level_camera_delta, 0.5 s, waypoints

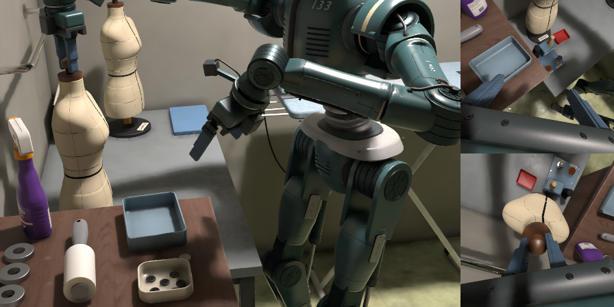R -365 408 1347, 0 100 0, 68 0 -73, 28. L -37 495 1108, -45 82 36, 63 0 78, 110. Base. Camera 872, -1 42 91, 100 3 0

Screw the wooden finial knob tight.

R500500500500581500472 L500500500 B500500500
